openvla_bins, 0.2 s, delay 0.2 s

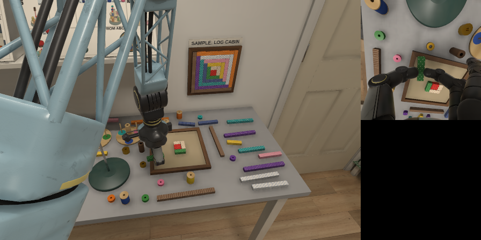R -95 136 789, -3 74 67, -34 -64 69, 10, tips 0 -17 158, 30 113 166, 0 16 160, -30 113 166. Camera 679, 1 -78 -63

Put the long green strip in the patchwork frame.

134 121 137 127 169 162 11 128 128 128 128 128 128 128 128 128 128 128 128
